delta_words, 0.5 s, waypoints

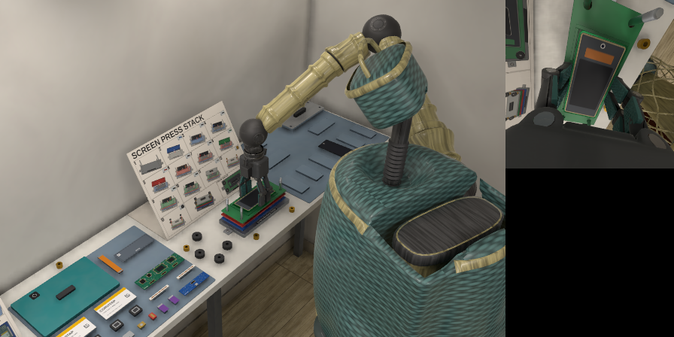R 18 1234 1533, 3 100 -6, 76 -6 -65, 67. Base. Camera 1306, 1 59 81, 100 -1 0

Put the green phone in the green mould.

R left 1 down 4 tipaway 3 tipleft 1 close 12 B500500500
